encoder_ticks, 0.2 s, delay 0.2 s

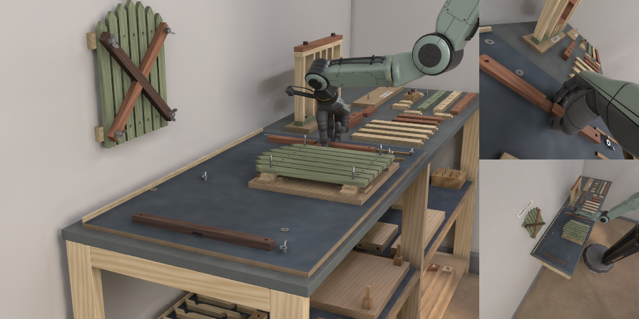R joints 12 20 62 -37 -78 87, 589 -231 31, 0 0 -100, -4 -100 0, 35, tips 19 29 148, 31 83 150, 8 83 150, -13 48 80. Torso joints 836. Base. Camera -33 1626 580, 43 -86 -29, -90 -44 -2
2187,2277,2758,1624,1156,3033,35,19,29,148,31,83,150,8,83,150,-13,48,80,836,0,0,2048

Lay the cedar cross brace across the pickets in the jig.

2187,2278,2754,1624,1158,3034,25,19,34,148,31,79,150,8,77,150,-13,48,80,836,0,0,2048
